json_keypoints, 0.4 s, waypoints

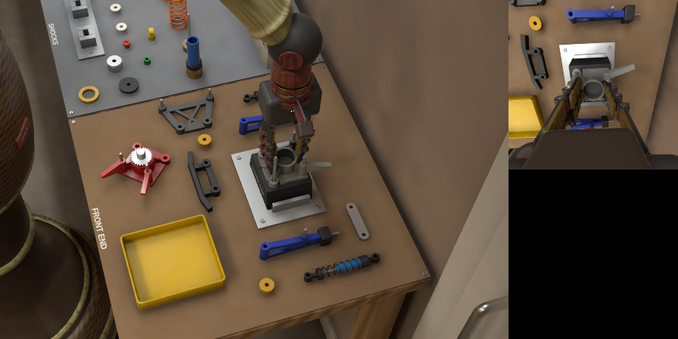R 691 -3 86, 1 0 -100, 90 44 1, 42. Camera 738 -822 1191, -7 57 -82, 99 15 2
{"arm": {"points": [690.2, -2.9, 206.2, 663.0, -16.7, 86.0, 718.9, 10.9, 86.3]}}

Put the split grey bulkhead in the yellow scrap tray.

{"arm": {"points": [690.5, -2.7, 252.6, 666.8, -14.7, 132.4, 715.6, 9.4, 132.7]}}
